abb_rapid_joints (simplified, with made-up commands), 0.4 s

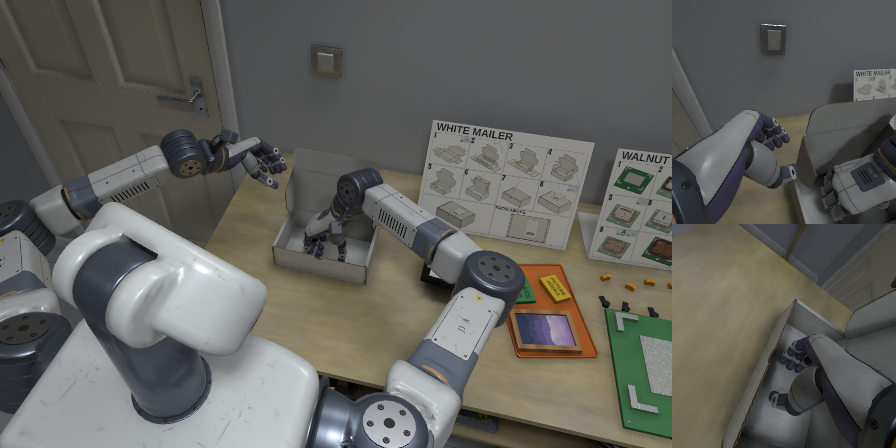R joints 77 24 -85 79 92 -68 -30, 566 -35 23, -7 -22 -97, 12 97 -23, 44, tips 15 17 124, 21 77 125, 4 75 125, -12 78 122, -28 78 109. L joints 70 48 -66 101 63 -45 68, 642 104 173, 10 -65 -75, -99 -3 -11, 35, tips 15 -22 125, 21 -72 125, 4 -72 125, -12 -73 122, -27 -74 109. Torso joints 538. Base. Camera -141 -212 894, 67 15 -72, 24 -97 2
T_ROB_R: MoveAbsJ [77.3,23.8,-84.5,78.7,92.2,-68.2,-30.1], v10, fine, tool0;
T_ROB_R: g_MoveTo 44.1;
T_ROB_R: Set_thumb [14.7,17.1,124.1];
T_ROB_R: Set_index [21.1,77.1,124.9];
T_ROB_R: Set_middle [4.0,75.4,125.3];
T_ROB_R: Set_ring [-12.4,77.9,122.1];
T_ROB_R: Set_little [-27.7,78.4,109.4];
T_ROB_L: MoveAbsJ [70.0,47.7,-66.4,100.6,63.3,-44.5,68.0], v10, fine, tool0;
T_ROB_L: g_MoveTo 35.5;
T_ROB_L: Set_thumb [14.8,-21.7,124.7];
T_ROB_L: Set_index [21.1,-72.1,125.4];
T_ROB_L: Set_middle [3.7,-72.3,125.4];
T_ROB_L: Set_ring [-12.3,-72.8,121.9];
T_ROB_L: Set_little [-27.2,-74.2,109.4];
Set_torso [538.0];
Set_base [0.0,0.0,0.0];

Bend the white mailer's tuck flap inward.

T_ROB_R: MoveAbsJ [74.3,31.2,-85.7,91.9,79.3,-55.4,-27.4], v150, fine, tool0;
T_ROB_R: g_MoveTo 54.2;
T_ROB_R: Set_index [20.9,75.9,125.8];
T_ROB_R: Set_middle [2.0,96.2,128.0];
T_ROB_R: Set_ring [-12.4,76.8,122.1];
T_ROB_R: Set_little [-27.7,78.6,109.4];
T_ROB_L: MoveAbsJ [83.1,42.7,-68.7,103.5,54.0,-60.0,68.2], v200, fine, tool0;
T_ROB_L: g_MoveTo 35.9;
T_ROB_L: Set_thumb [14.9,-21.2,124.7];
T_ROB_L: Set_index [21.1,-72.5,125.4];
T_ROB_L: Set_middle [3.7,-72.6,125.4];
T_ROB_L: Set_ring [-12.2,-73.1,121.9];
T_ROB_L: Set_little [-27.2,-74.6,109.4];
Set_torso [536.1];
Set_base [0.0,0.1,0.0];
